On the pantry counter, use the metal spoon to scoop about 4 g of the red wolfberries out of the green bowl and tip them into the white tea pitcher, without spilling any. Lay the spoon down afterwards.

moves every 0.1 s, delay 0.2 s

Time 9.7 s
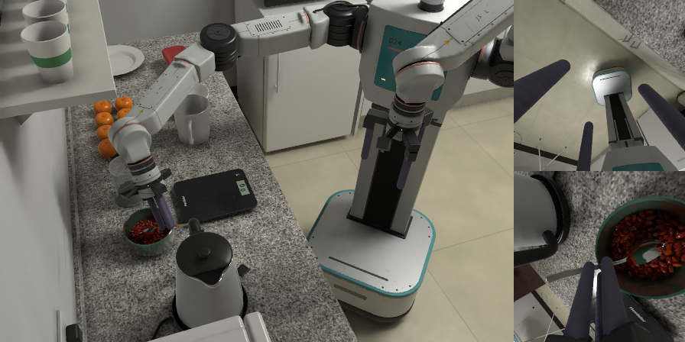C544 R446740447530588464405524480015e478667553 L581686448500600500411500545116e661580490

R501497501507498509500
R505496500509497511500
R509496499510497513500
R511496498511498514500
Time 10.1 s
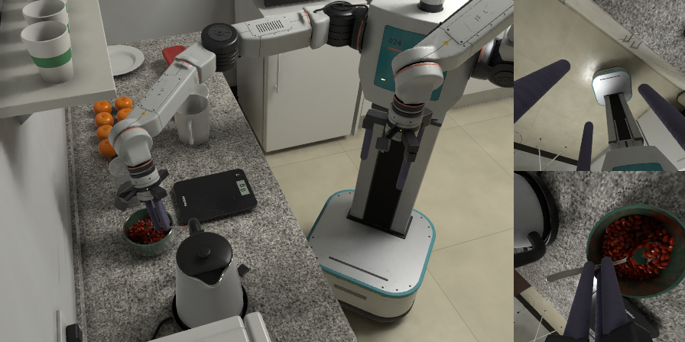C544 R444741448523593471404517479015e479665551 L581686448500600500411500545116e661580490

R511496498511498515500e508490482
R512496497511498515500
R511495498512499514500
R509491498511499513500
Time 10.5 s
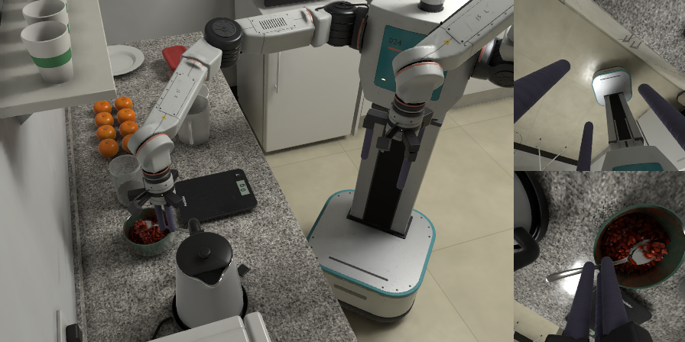C544 R448740446501599490403499476015e482658544 L581686448500600500411500545116e661580490

R506492499508499510500
R504493500505500506500
hold
hold
